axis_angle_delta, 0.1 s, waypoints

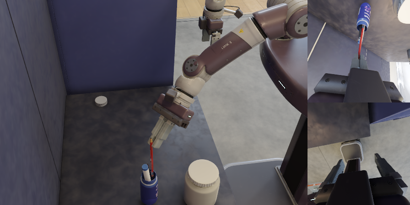R 327 -180 248, 0 0 -100, 0 -100 0, 94. L 598 265 249, 57 44 -70, -62 78 -2, 5. Camera 693 880 944, -11 -74 -66, -99 15 0

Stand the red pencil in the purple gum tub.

right position: 0.0 0.0 0.0
left position: -0.1 -0.1 -4.3; rotation: 0.75 -0.66 -0.12 2.3; gripper: 0.0
